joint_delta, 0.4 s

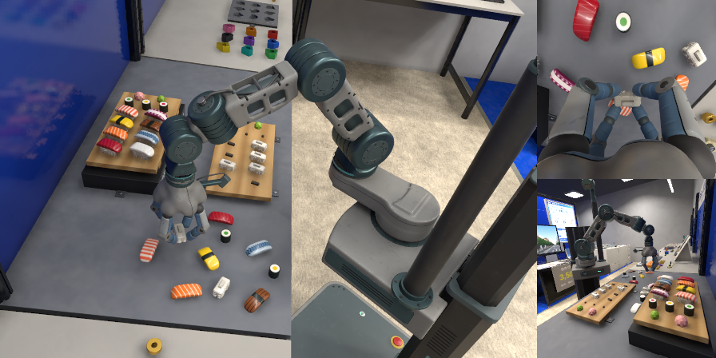R joints -5 -62 34 88 1 57 -43, 404 416 877, 1 1 -100, -32 95 0, 35, tips 0 -26 157, 27 0 156, 0 27 157, -27 0 157. Torso joints 551. Base. Camera -125 830 1660, 44 -60 -67, -72 -68 13

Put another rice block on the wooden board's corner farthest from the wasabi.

R599469448584496471254486t500508497i490500496m500490496r512500495 B500500500
